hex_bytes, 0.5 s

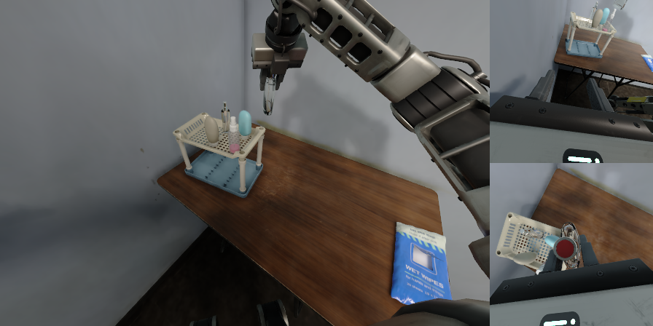R 68 152 473, -4 87 49, 100 0 8, 30. L -492 245 112, 56 38 74, 80 0 -60, 60. Base. Head -11 43. Camera 507, 0 69 73, 100 0 0

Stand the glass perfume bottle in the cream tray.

AC82D17D293D7F9611C2F80080080080080080074B800800800800800
